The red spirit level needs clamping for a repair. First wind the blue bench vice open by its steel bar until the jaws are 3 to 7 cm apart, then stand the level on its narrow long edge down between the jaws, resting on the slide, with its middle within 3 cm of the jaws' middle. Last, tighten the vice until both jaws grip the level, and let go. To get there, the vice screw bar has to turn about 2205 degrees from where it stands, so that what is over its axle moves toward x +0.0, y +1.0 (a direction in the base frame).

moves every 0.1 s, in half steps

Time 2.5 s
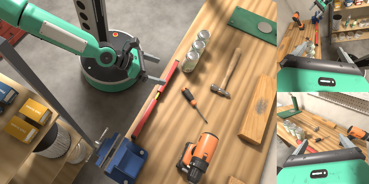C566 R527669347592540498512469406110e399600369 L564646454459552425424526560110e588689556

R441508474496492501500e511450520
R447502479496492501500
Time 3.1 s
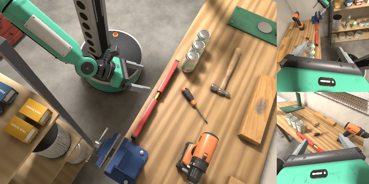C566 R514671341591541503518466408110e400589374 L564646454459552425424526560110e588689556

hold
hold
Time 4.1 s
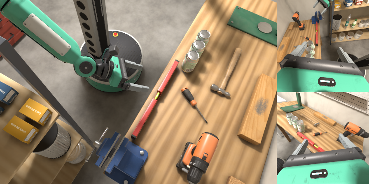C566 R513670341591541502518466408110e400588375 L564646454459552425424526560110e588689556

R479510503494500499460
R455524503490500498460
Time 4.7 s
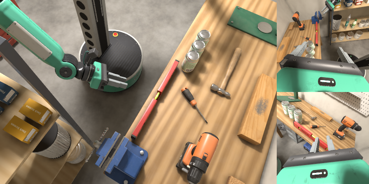C566 R494681340592538492512452413015e388595379 L564646454459552425424526560110e588689556

R425560488476514496474
R428566482476518496500
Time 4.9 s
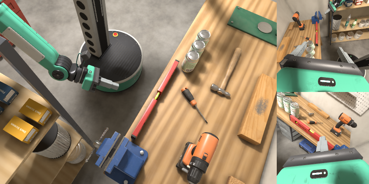C566 R486688338592535483506444417000e382600380 L564646454459552425424526560110e588689556

R433570477474524498500
R440574472472530499500
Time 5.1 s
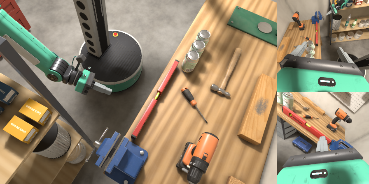C566 R479696335590532471498437423000e378606381 L564646454459552425424526560110e588689556

R451574468471534501500e493562483
R461572463473538504500
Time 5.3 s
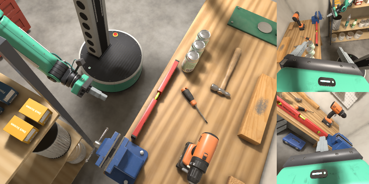C566 R474704331586529457488429430000e376613379 L564646454459552425424526560110e588689556

R470566461474540508500
R476562462476542510500
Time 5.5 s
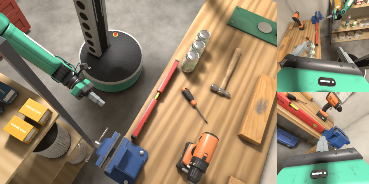C566 R471711326577527442481423439000e378618376 L564646454459552425424526560110e588689556

R478558464475542514500
R484552465477542516500
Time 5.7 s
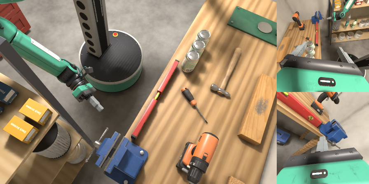C566 R468717322566525429477417449000e382624372 L564646454459552425424526560110e588689556

R487546465479540519500
R489542468478540521500
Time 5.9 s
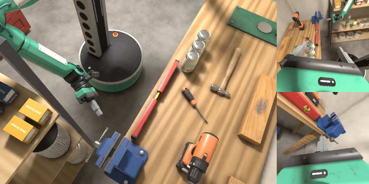C566 R467722319554524419476412458000e386630368 L564646454459552425424526560110e588689556

R491538470478540523500
R494536473480540525500
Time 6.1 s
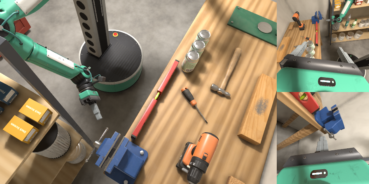C566 R466727315540522411479408468000e391637365 L564646454459552425424526560110e588689556

R496530473482538525500
R496526477482536525500
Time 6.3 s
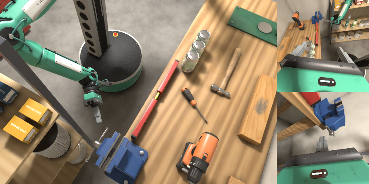C566 R465730312526519405485404476000e396644362 L564646454459552425424526560110e588689556

R497520481484530522500
R498512488487522516500
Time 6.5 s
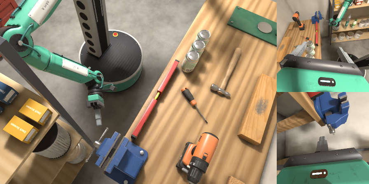C566 R465733311515516402490402483000e401649360 L564646454459552425424526560110e588689556

R499504494
R498498500498504502500 L497498504
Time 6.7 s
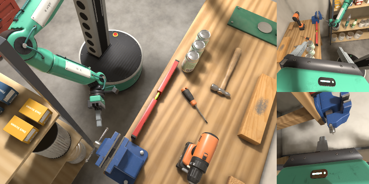C566 R465733310512514402492401485000e403652359 L564646454459552425424526560110e588689556

hold
hold
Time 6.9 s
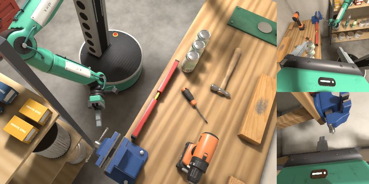C566 R465733310511514402492402485000e403652359 L564646454459552425424526560110e588689556

hold
R502498502
R498502488
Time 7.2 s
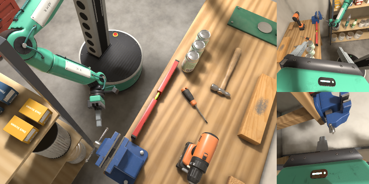C566 R465733310511514402492402485000e403652359 L564646454459552425424526560110e588689556

R492510460
R488514439500502500500
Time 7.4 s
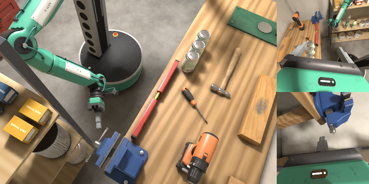C566 R464734306511514402492402485000e403652359 L564646454459552425424526560110e588689556

R487516433
R501516435500502500500
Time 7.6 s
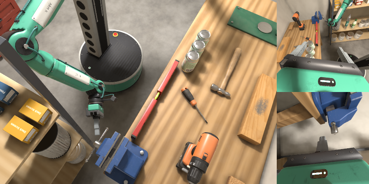C566 R463736299510514402492402485000e404653359 L564646454459552425424526560110e588689556

R521516437
R517506432
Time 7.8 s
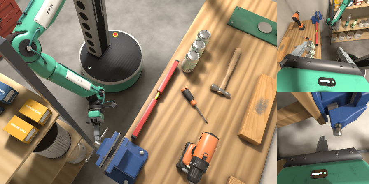C566 R465738292510514401491401485000e407656359 L564646454459552425424526560110e588689556

R486494423
R460470422
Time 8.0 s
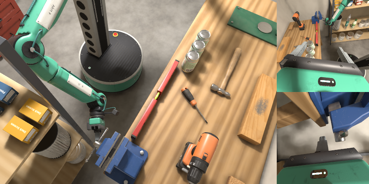C566 R464738283510514401491401485000e408656358 L564646454459552425424526560110e588689556

R458440434
R472412461
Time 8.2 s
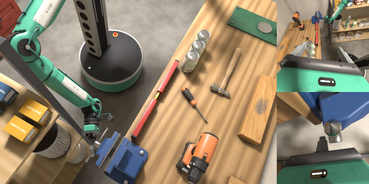C566 R460733276510514401491402485000e405653359 L564646454459552425424526560110e588689556

R491400492
R510394524
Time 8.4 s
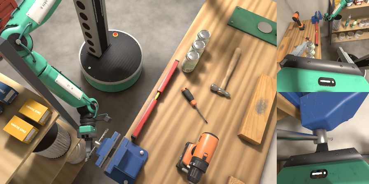C566 R458725275510515402492402484000e400647360 L564646453459553425424526560110e588689556

R530404552
R544436574
